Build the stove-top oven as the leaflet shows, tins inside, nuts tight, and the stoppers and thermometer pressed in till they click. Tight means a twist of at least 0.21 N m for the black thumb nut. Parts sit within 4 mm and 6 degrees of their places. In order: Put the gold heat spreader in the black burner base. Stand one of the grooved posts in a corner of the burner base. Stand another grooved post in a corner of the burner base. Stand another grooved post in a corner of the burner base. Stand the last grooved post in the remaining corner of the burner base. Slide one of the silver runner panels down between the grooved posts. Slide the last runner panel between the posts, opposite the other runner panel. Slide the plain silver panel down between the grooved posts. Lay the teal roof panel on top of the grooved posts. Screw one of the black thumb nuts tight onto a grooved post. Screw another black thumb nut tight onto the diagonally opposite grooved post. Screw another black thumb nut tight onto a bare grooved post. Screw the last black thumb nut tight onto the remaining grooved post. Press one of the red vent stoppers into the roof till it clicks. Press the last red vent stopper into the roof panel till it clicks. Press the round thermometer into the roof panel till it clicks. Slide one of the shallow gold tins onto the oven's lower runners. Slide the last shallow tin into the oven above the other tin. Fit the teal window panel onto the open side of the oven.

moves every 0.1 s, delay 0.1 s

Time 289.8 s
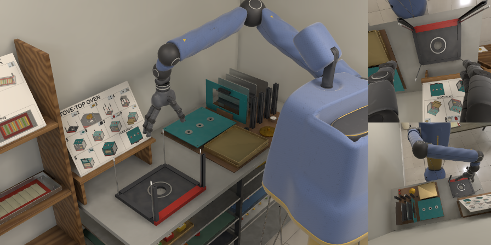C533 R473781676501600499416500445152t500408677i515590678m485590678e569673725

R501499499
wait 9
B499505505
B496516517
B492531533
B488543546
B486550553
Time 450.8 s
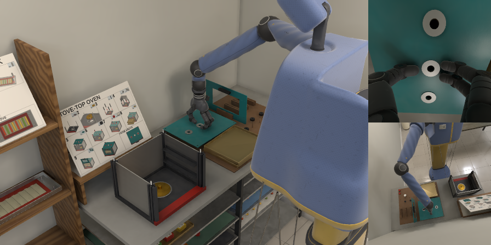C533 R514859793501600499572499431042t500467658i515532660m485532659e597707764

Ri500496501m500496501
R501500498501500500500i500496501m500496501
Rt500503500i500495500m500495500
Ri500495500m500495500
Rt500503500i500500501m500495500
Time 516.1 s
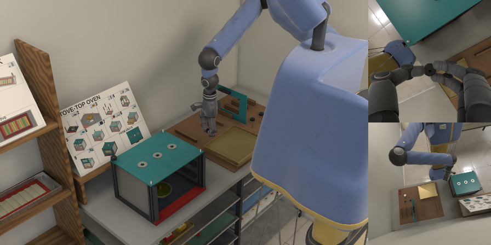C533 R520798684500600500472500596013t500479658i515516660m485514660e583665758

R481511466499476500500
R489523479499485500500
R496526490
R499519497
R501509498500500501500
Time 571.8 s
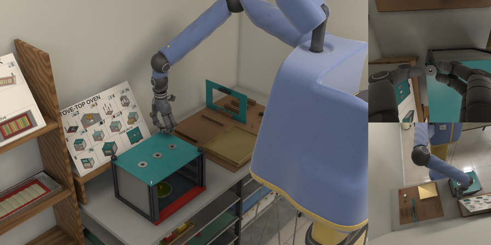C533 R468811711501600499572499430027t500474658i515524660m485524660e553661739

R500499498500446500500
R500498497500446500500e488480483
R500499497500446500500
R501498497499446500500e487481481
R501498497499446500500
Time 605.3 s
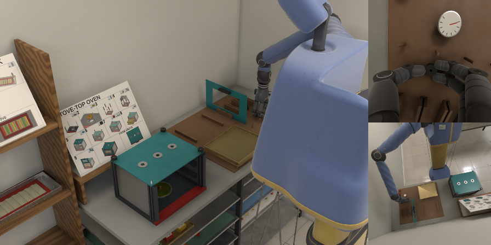C533 R605864828501600499444499417018t500479660i515520660m485518660e664705768

Rt500512493i500488495m500491495
hold
Rt500511496i500487495m500490496
Rm500489495
hold
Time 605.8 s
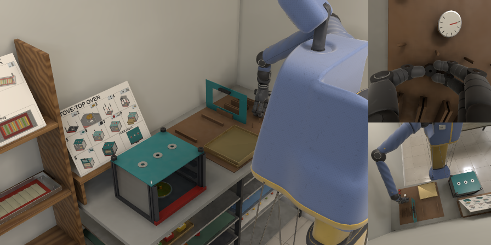C533 R605864828501600499444499417014t500480656i515517660m485515659e664705768

hold
R500488499
R500476499
R500461499t500511496i500486493m500488494
R500451498t500510496i500487493m500489494e510477500
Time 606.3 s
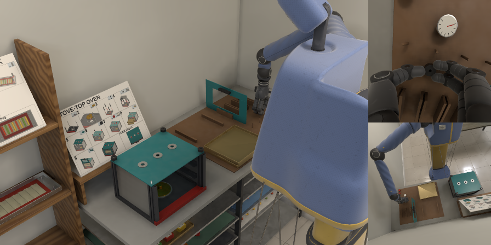C533 R605858828500600499444500417014t500479657i515517660m485515660e666703768

R500439498t500512495i500486492m500488493
R499431497t500514494i500484491m500487492
R496429493499497499500t500515493i500483490m500486491
R490431487499492499500e511474496
R481439474499484499500e507474497
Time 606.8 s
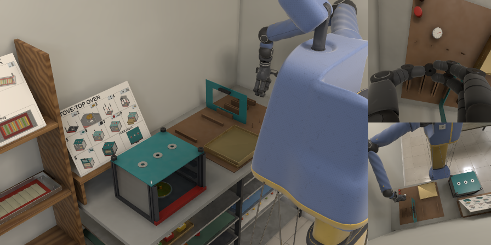C533 R604826826500600500446500416013t500480657i515516660m485515660e679689765

R472445460499476499500t500514494
R464458450500470499500
R462480443499466498500
R459489441499464499500e479492506
R458493440499463499500e475491507
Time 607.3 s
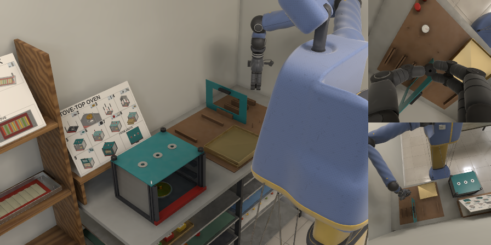C533 R589806804501600501491501400013t500480657i515516660m485515660e681679764

R458495439499463500500e473491507
R459495439499464500500e472491507
R460494440499464500500e469491507
R459493439499464500500e463491507
R459494440499464500500e461494507
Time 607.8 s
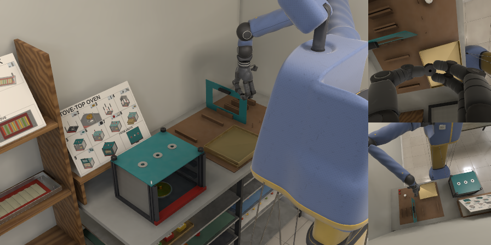C533 R568804773501600501554500416013t500480657i515516660m485515660e667673767

R459494440499464500500t500514495i500482489e456493506
R459494440499464500500e453493505
R459494440499464500500e449492503
R460494440499464500500e447492501
R460495440499464500500e443491498
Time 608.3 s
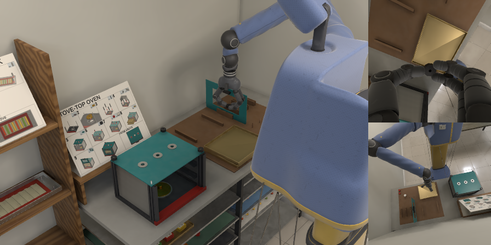C533 R547801743501600501594500466014t500480657i515516660m485515660e642668770

R460494440499464501500e443492495
R459494441500464501500e440493492
R460494441500464500500e437495489
R460494440499464500500e438495486
R459494440499464500500t500513495i500482488e437495482
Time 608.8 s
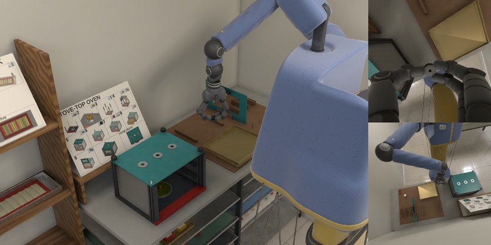C533 R526799712500600501595500531014t500480657i515516660m485515660e608663765

R460494441499464500500e439495479
R460494441499464500500e439495475
R460494441500465501500e441494472
R459494441500465501500e441495468
R460495441499464500500e443497465
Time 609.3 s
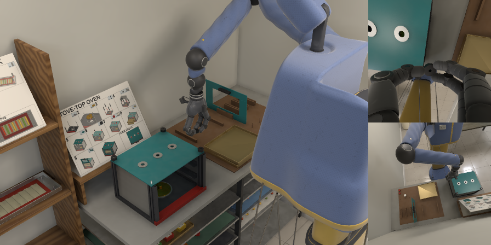C533 R505797681499600501557500582014t500479657i515516660m485515660e573659752

R460494441499464500500e445495461
R459494441500464500500
R459494441500464501500
R460494440499464500500
R460495441499465500500e455494450
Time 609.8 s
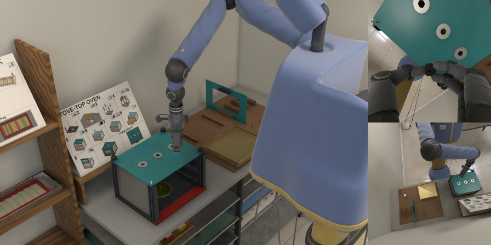C533 R484795650500600499494501600014t500479657i515516660m485515660e543655729

R460495441500465500500
R460496441500465501500
R462500444500466501500
R470514456500473501500t500512496i500482487
R479527469500481501500
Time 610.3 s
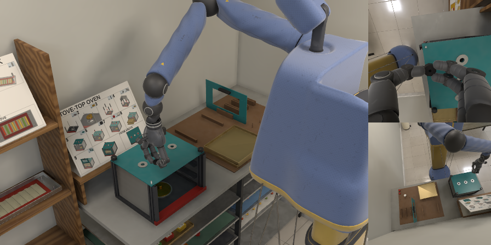C533 R464794621501600500437501578014t500479657i515516660m485515660e521652700

R490531484499490501500
R497526495499496501500
R501515500
hold
R502499500t500510497i500483488m500488492
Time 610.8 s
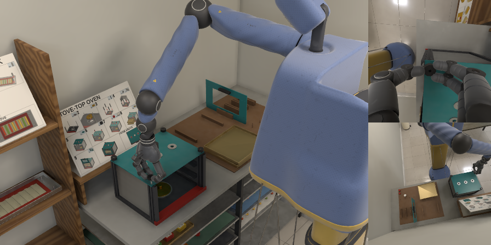C533 R460806615501600499427501568014t500479658i515516660m485515660e514660689

Rt500508499i500485489m500489493
hold
hold
hold
R501499499
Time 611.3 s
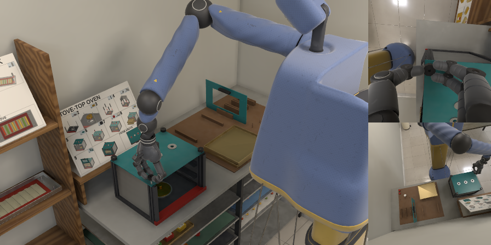C533 R460806615500600499427501569015t500478659i515516660m485514660e514660690

R502500499
R503500499t500510497m500490494
hold
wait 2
R500499500501500501500
R500500500502500502500
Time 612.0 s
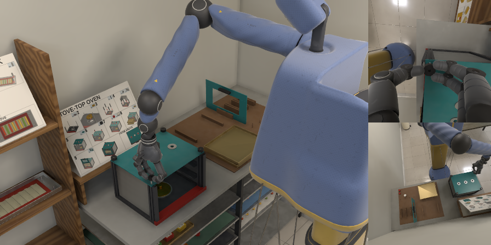C533 R461807615500600499427501569015t500478659i515516660m485514660e514660690

R500501499
R500502499501500501500
R500504499
R501506499
R501508499
